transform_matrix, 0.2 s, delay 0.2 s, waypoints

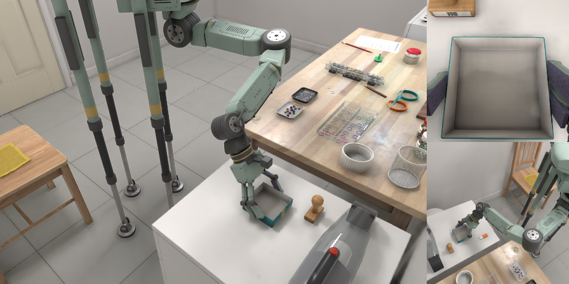R 441 -608 23, 43 -44 -79, -72 -70 0, 101. Camera 250 -1193 738, 5 77 -64, 100 -8 -1
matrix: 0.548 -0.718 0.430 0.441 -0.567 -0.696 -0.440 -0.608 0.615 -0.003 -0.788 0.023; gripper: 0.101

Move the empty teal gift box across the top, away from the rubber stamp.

matrix: 0.548 -0.718 0.430 0.439 -0.567 -0.696 -0.441 -0.608 0.615 -0.002 -0.788 0.035; gripper: 0.098
